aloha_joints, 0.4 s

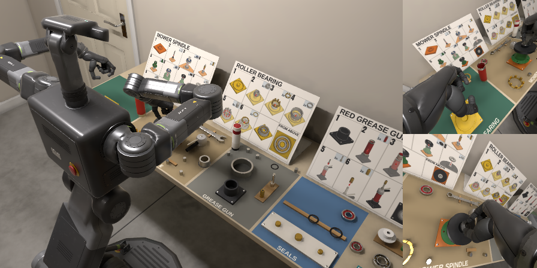R joints 89 -2 -96 105 -123 107 -54, 373 83 150, 0 1 -100, 93 -37 0, 6, tips 15 32 124, 15 61 126, 7 44 64, -10 41 57, -21 41 52. L joints 67 101 -72 106 124 -54 -20, 347 434 200, -11 -32 -94, -94 34 0, 18, tips 17 -24 106, 17 -70 107, 6 -43 74, -10 -41 66, -21 -39 60. Torso joints 355. Base. Camera -384 -811 1054, 56 51 -65, 67 -74 0
[1.165, 1.768, -1.251, 1.845, 2.166, -0.937, -0.346, 0.18, 0.017, -0.024, 0.106, 0.017, -0.070, 0.107, 0.006, -0.043, 0.074, -0.010, -0.041, 0.066, -0.021, -0.039, 0.060, 1.545, -0.035, -1.674, 1.831, -2.150, 1.871, -0.946, 0.06, 0.015, 0.032, 0.124, 0.015, 0.061, 0.126, 0.007, 0.044, 0.064, -0.010, 0.041, 0.057, -0.021, 0.041, 0.052, 0.355, 0.000, 0.000, 0.000]

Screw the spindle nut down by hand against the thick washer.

[1.161, 1.767, -1.258, 1.846, 2.165, -0.929, -0.349, 0.18, 0.017, -0.025, 0.106, 0.017, -0.070, 0.107, 0.006, -0.043, 0.074, -0.010, -0.040, 0.066, -0.021, -0.039, 0.059, 1.621, -0.251, -1.758, 1.388, -1.649, 2.016, -0.256, 0.00, 0.016, 0.044, 0.121, 0.017, 0.048, 0.122, 0.007, 0.045, 0.062, -0.011, 0.042, 0.056, -0.022, 0.042, 0.051, 0.358, 0.000, 0.000, 0.000]
